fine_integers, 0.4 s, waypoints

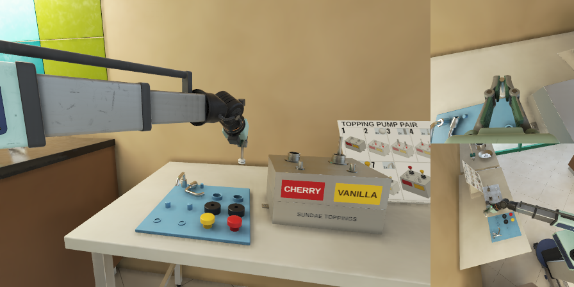R 488 759 966, 17 81 -56, 98 -21 0, 9. Base. Camera 507 38 1100, -16 97 -19, 99 16 1
48800,75870,96609,-18205,-14790,-9774,854,0,0,0

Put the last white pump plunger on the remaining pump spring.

60839,69533,104039,-19382,-13692,-10430,0,-5,0,0
